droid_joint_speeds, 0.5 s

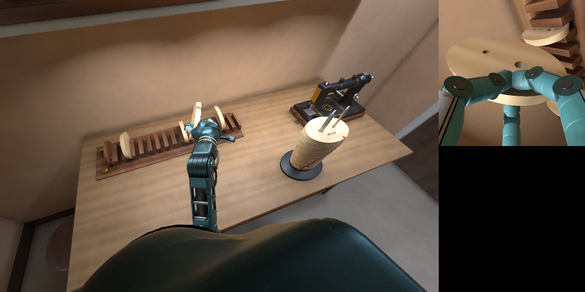R joints 32 5 131 -17 -53 -123, 509 -250 238, 83 -20 -53, -10 87 -48, 8, tips 0 -5 150, 6 3 148, -22 13 153. Torso joints 662. Base. Head -36 54. Camera 89 -43 747, 48 -35 -81, -59 -81 0

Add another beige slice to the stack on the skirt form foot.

[0.72, -0.04, 0.24, 0.22, -0.08, 0.46, 0.82, 0.000, 0.000, 0.000, 0.000, 0.000, 0.000, 0.000, 0.000, 0.000, 0.000, 0.000, 0.000, 0.000, 0.00, 0.00]
